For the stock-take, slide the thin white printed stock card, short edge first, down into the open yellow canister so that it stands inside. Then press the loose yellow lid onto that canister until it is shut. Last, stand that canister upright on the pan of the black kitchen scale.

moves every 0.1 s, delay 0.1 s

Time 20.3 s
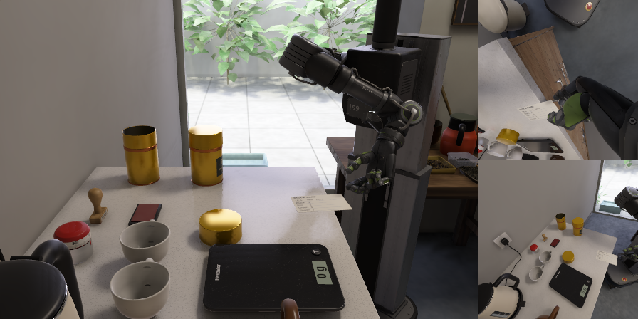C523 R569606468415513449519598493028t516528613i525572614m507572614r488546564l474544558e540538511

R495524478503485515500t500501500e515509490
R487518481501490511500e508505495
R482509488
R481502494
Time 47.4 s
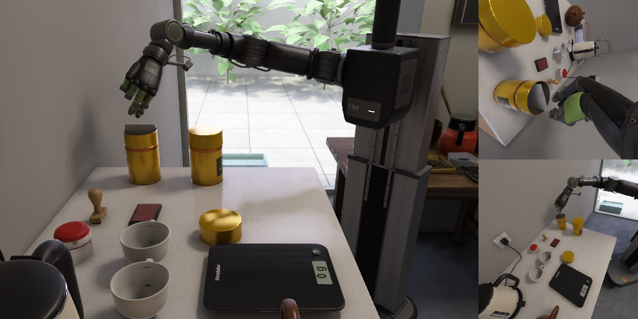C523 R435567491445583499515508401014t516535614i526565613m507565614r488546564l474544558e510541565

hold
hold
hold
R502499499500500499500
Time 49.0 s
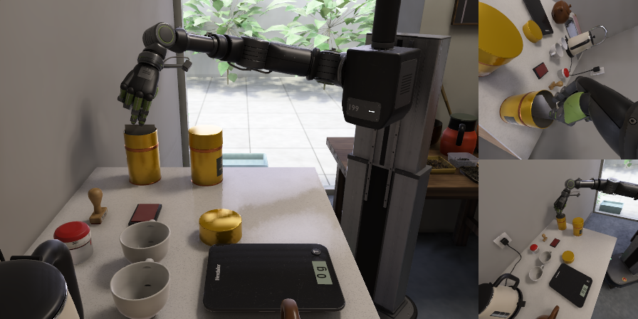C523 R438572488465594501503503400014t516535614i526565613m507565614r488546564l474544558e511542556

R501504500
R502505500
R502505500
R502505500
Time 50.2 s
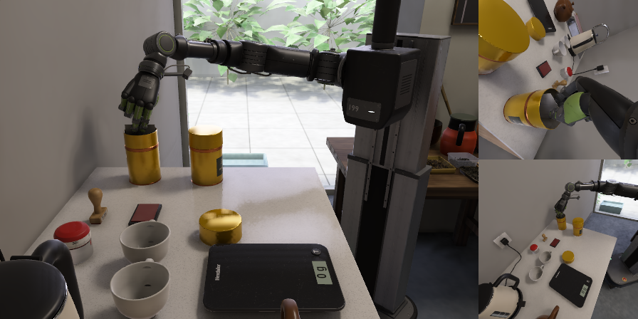C523 R437577488466594502503503400014t516535614i526565613m507565614r488546564l474544558e510544558

Rt500506500m500495500
Rt500506500m500494500
Rt500505499i500498499m500495500
Rt500505499i500497500m500495500
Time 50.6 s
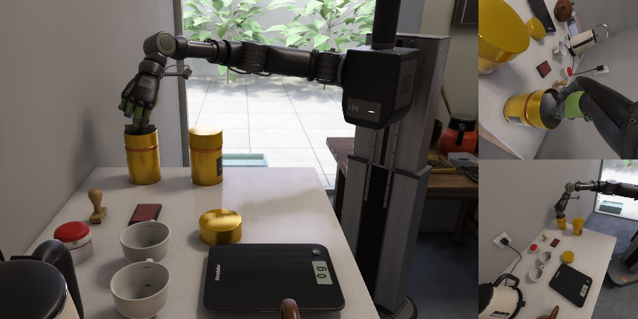C523 R437577488466594502503503400002t516541614i526560612m507559615r488546564l474544558e510544558

hold
R502501500t500501500i500500501m500499500
R502502500i500499500m500499499
R501503500i500497499
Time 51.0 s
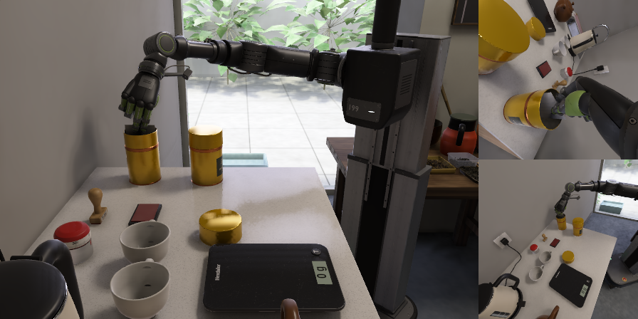C523 R438578488465594502503503400000t516543614i526559612m507557615r488546564l474544558e510545558

R501503500t501506499i500499500m500496499
R502503500t502513496i499499500m499494498r500500498l500500499
R502504500t503518493i499498499m499492497l500500498
R501504500i499496498m499492496r500500498
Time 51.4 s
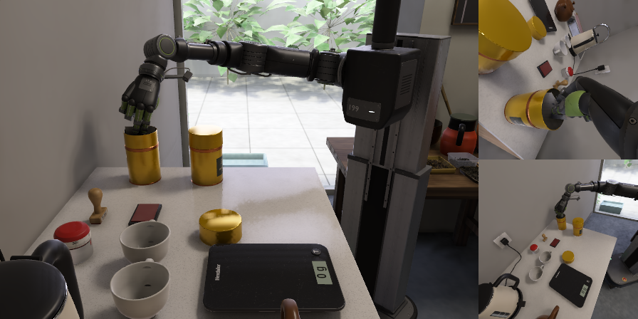C523 R438579488465594502503503400000t516544613i525557612m507555615r488546563l474544557e510545558

R501503500i499495498r500500498l501500498
R502503500m499491496r500500498l501500498
R502504500r500500498
R501504500r500500498l500500498
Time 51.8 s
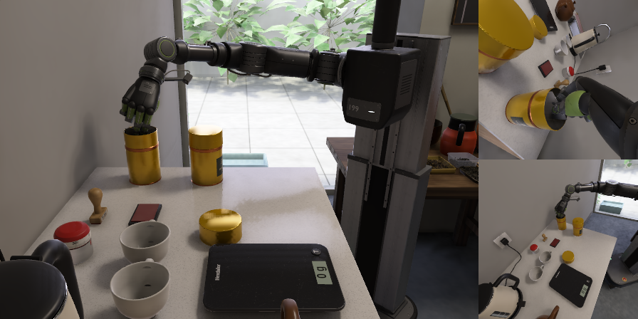C523 R438581488465594502503503400000t516545613i525558611m507556615r488546560l475544555e510546558

R501503499
Rr500500498l500500498
hold
Rr500500498l500500498
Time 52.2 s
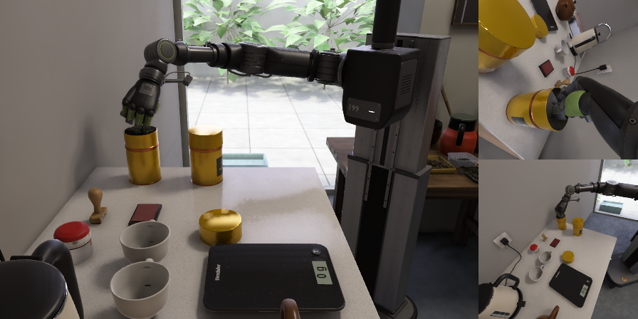C523 R438582488465594501503503400000t516545613i525558611m507555615r488546558l475544553e510546558

hold
hold
Rr500501499l500501500
hold
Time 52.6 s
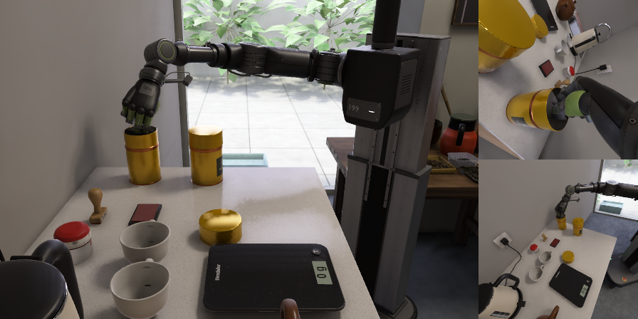C523 R437582488465594501503503400000t516545613i525558611m507555615r488546557l475544551e510546558

hold
hold
hold
Rt502515495r500501499l500500499
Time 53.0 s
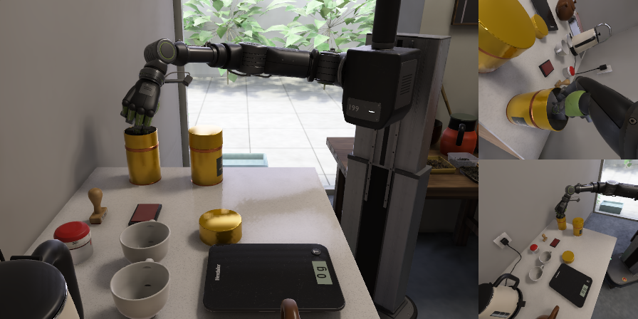C523 R437582488465594501503503400000t516545613i525558611m507555615r488547556l474545551e510546558

hold
hold
hold
hold
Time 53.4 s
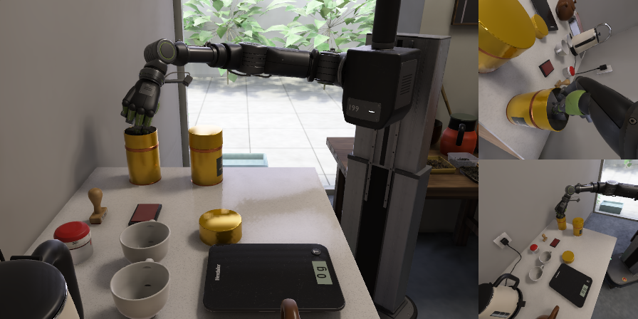C523 R438582488465594502503503400000t515544613i525558611m507555615r488548555l474545550e510546558

hold
hold
hold
hold
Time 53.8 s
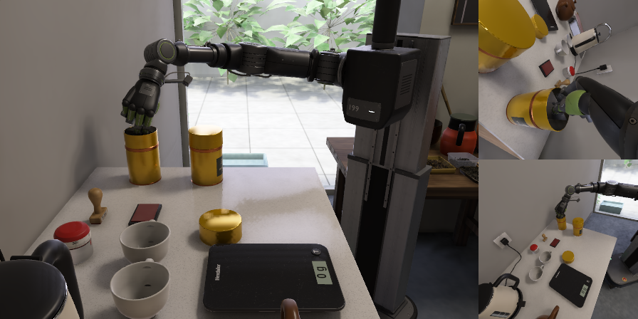C523 R438582488465594502503503400000t515544613i525558611m507555615r488548555l474545550e510546558

hold
hold
hold
hold
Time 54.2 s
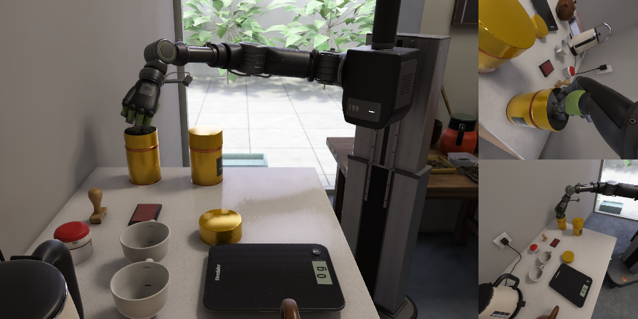C523 R438582488465594502503503400000t515544613i525558611m507555615r488548555l474545550e510546558

hold
hold
hold
hold
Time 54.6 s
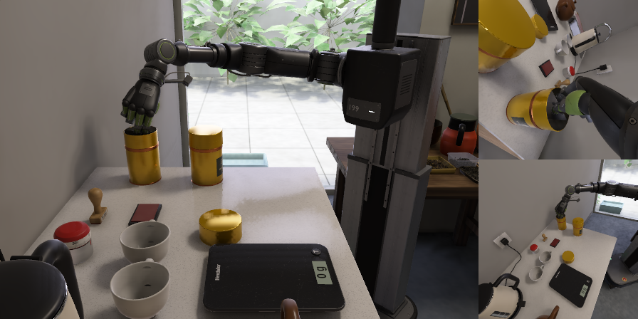C523 R438582488465594502503503400000t516544613i525558611m507555615r488548555l474545550e510546558

hold
hold
hold
hold
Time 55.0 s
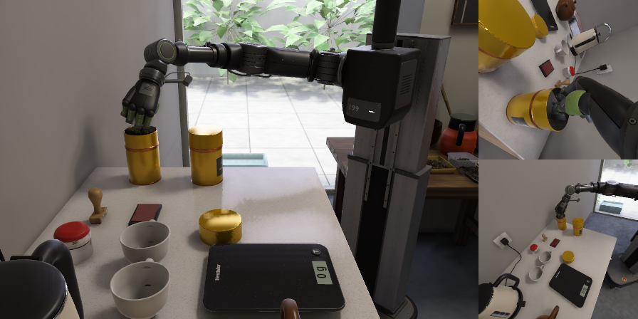C523 R438582488465594502503503400000t516544613i525558611m507555615r488548555l474545550e510546558

hold
hold
hold
hold
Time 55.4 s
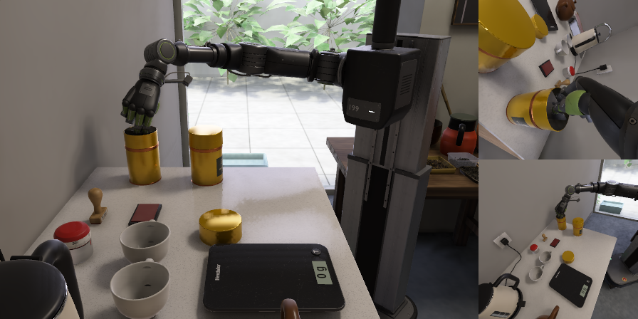C523 R438582488465594502503503400000t516544613i525558611m507555615r488548555l474545550e510546558

hold
hold
hold
hold
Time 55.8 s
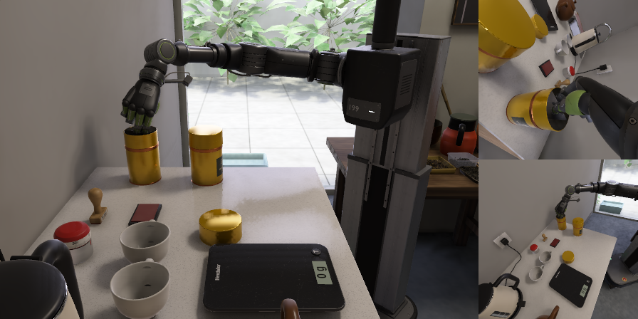C523 R438582488465594502503503400000t516545613i525558611m507555615r488548555l474545550e510546558

hold
hold
hold
hold
